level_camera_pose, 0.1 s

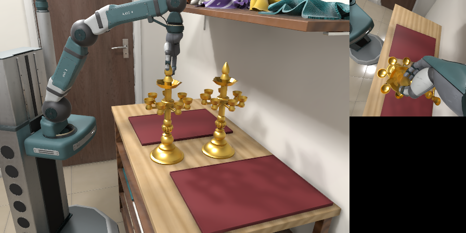R -18 253 1051, -12 80 -59, 15 60 78, 26, tips 14 26 124, 21 67 125, 4 68 124. Base. Camera 619, 1 39 92, 100 -3 0
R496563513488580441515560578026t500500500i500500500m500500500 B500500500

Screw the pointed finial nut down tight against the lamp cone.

R496563513461580454551560561012t502515496i499492498m500497499
